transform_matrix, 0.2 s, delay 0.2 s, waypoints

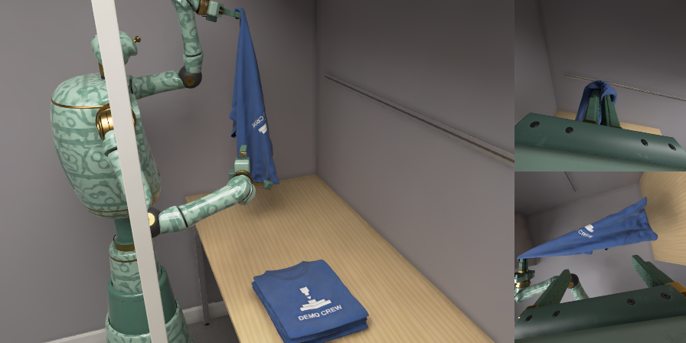R 427 -220 428, 33 94 0, -1 0 -100, 110. L 518 100 889, 95 0 -30, 0 -100 0, 6. Base. Camera 47 -1685 1072, 25 88 -41, 95 -30 -4
right matrix: 0.943 -0.005 0.333 0.427 -0.333 0.003 0.943 -0.220 -0.006 -1.000 0.001 0.428; gripper: 0.110
left matrix: 0.303 0.004 0.953 0.518 0.002 -1.000 0.004 0.100 0.953 0.001 -0.303 0.889; gripper: 0.006
base: 0.000 0.000 0.000

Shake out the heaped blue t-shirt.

right matrix: 0.944 -0.005 0.329 0.427 -0.329 -0.012 0.944 -0.220 -0.001 -1.000 -0.013 0.429
left matrix: 0.187 0.002 0.982 0.518 0.000 -1.000 0.002 0.100 0.982 -0.001 -0.187 0.969; gripper: 0.007
